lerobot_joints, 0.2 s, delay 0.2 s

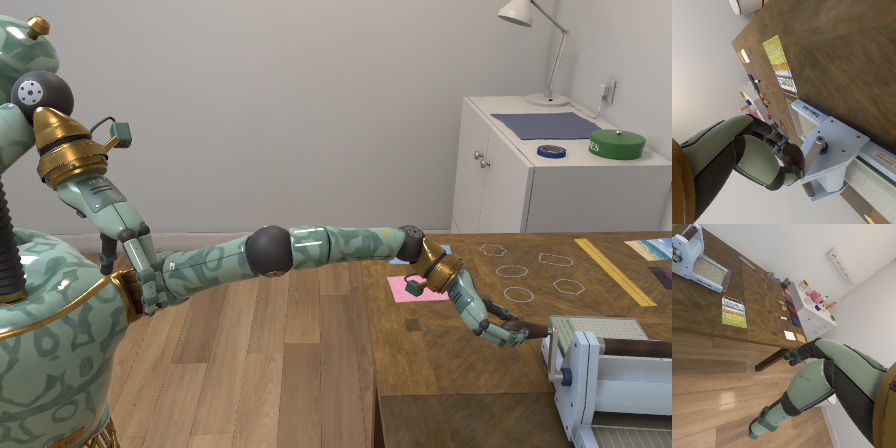R joints 157 -12 88 35 114 109 -129, 326 43 1125, 0 0 -100, 100 0 0, 81, tips 13 -10 103, 18 89 104, 3 90 105. L joints 119 20 -66 55 -66 58 11, 532 522 925, 61 68 -41, -67 72 18, 21, tips 14 -21 104, 18 -56 105, 3 -53 105. Torso joints 518. Camera 852 -208 1446, -62 66 -42, 73 68 0
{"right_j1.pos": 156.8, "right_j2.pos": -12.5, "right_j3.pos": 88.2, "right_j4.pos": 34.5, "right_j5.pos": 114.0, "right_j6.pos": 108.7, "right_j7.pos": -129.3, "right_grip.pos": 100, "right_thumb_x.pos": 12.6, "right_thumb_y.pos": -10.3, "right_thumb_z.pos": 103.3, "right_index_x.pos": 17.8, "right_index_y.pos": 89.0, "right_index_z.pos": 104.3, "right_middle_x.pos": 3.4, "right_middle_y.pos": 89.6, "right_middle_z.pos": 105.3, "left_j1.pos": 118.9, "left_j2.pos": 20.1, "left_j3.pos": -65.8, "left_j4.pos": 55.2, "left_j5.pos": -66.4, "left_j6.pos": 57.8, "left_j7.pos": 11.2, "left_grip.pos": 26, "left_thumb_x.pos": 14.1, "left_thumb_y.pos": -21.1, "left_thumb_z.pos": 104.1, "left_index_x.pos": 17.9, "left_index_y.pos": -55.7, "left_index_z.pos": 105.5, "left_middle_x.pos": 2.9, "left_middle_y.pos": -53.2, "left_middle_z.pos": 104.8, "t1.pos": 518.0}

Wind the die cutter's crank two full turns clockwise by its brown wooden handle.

{"right_j1.pos": 156.6, "right_j2.pos": -12.2, "right_j3.pos": 88.1, "right_j4.pos": 34.9, "right_j5.pos": 114.0, "right_j6.pos": 108.5, "right_j7.pos": -129.3, "right_grip.pos": 100, "right_thumb_x.pos": 12.6, "right_thumb_y.pos": -10.3, "right_thumb_z.pos": 103.3, "right_index_x.pos": 17.8, "right_index_y.pos": 89.0, "right_index_z.pos": 104.3, "right_middle_x.pos": 3.4, "right_middle_y.pos": 89.6, "right_middle_z.pos": 105.3, "left_j1.pos": 115.7, "left_j2.pos": 10.9, "left_j3.pos": -62.1, "left_j4.pos": 58.1, "left_j5.pos": -62.7, "left_j6.pos": 50.6, "left_j7.pos": 12.2, "left_grip.pos": 8, "left_thumb_x.pos": 14.2, "left_thumb_y.pos": -42.1, "left_thumb_z.pos": 97.1, "left_index_x.pos": 16.9, "left_index_y.pos": -39.6, "left_index_z.pos": 99.9, "left_middle_x.pos": 3.5, "left_middle_y.pos": -46.6, "left_middle_z.pos": 102.0, "t1.pos": 518.1}
